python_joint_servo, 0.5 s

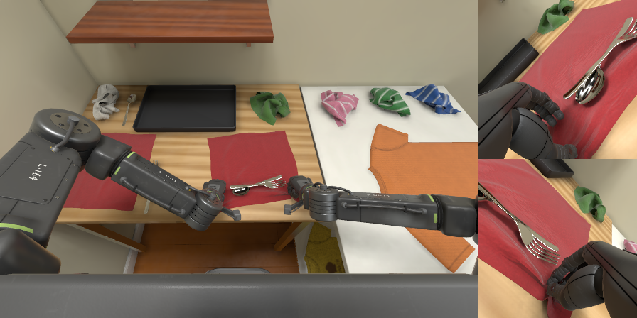R joints 46 56 -97 120 2 -60 89, 394 -179 864, 2 0 -100, 99 11 2, 0, tips 15 40 102, 18 48 105, 3 41 102, -10 42 102, -23 44 92. L joints 75 24 -131 119 11 -76 122, 377 57 875, 3 -2 -100, -100 9 -3, 34, tips 13 -16 105, 18 -63 105, 3 -63 105, -11 -63 102, -24 -65 92. Torso joints 847. Base. Head 0 57. Camera 123 -1 1503, 54 0 -84, 0 -100 0
right.servo_j([0.806, 0.983, -1.702, 2.099, 0.032, -1.041, 1.545])
right.gripper.move(0.000)
right.move_thumb(0.015, 0.040, 0.102)
right.move_index(0.018, 0.048, 0.105)
right.move_middle(0.003, 0.041, 0.102)
right.move_ring(-0.010, 0.042, 0.102)
right.move_little(-0.023, 0.044, 0.092)
left.servo_j([1.303, 0.420, -2.285, 2.083, 0.190, -1.324, 2.138])
left.gripper.move(0.034)
left.move_thumb(0.013, -0.016, 0.105)
left.move_index(0.018, -0.063, 0.105)
left.move_middle(0.003, -0.063, 0.105)
left.move_ring(-0.011, -0.063, 0.102)
left.move_little(-0.024, -0.065, 0.092)
torso.move(0.847)
base.move(0.000, 0.000, 0.000)
head.move(-0.001, 0.999)

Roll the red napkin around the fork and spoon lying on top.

right.move_thumb(0.017, 0.067, 0.085)
right.move_index(0.016, 0.029, 0.096)
right.move_middle(0.004, 0.039, 0.101)
right.move_little(-0.023, 0.043, 0.092)
left.servo_j([1.299, 0.419, -2.285, 2.069, 0.189, -1.313, 2.136])
left.gripper.move(0.045)
left.move_thumb(0.013, -0.010, 0.105)
left.move_index(0.018, -0.068, 0.105)
left.move_middle(0.003, -0.069, 0.105)
left.move_ring(-0.011, -0.069, 0.102)
left.move_little(-0.023, -0.071, 0.092)
